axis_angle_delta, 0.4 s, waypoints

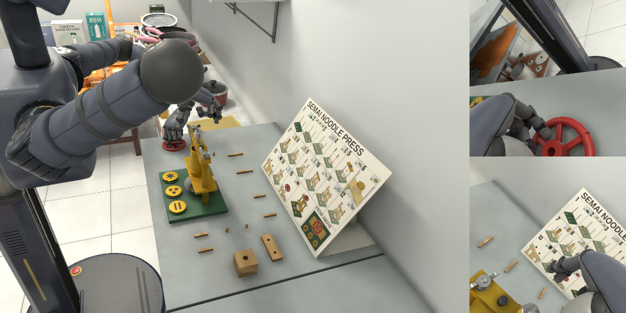R 420 -42 264, 0 0 -100, 99 14 0, 96, tips 15 -12 123, 23 105 125, 6 100 126, -10 41 66, -21 39 59. L 392 256 21, 0 0 -100, 80 61 0, 23, tips 15 -21 124, 15 -73 125, 6 -43 74, -10 -41 66, -21 -39 60. Base. Camera 224 -850 726, 29 76 -57, 94 -34 4

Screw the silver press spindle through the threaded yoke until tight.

right position: 0.0 0.0 -0.3; rotation: 0.00 0.00 1.00 6.2; gripper: 9.4; thumb: 0.0 0.4 0.1; index: 0.0 -0.4 0.1; middle: 0.0 0.1 -0.1; ring: 0.0 0.0 0.0; little: 0.1 0.0 -0.1
left position: 0.0 0.0 0.0; gripper: 2.3; thumb: 0.0 0.0 0.0; index: 0.0 0.0 0.0; middle: 0.0 0.0 0.0; ring: 0.0 0.0 0.0; little: 0.0 0.0 -0.1
base: 0.0 0.0 0.0
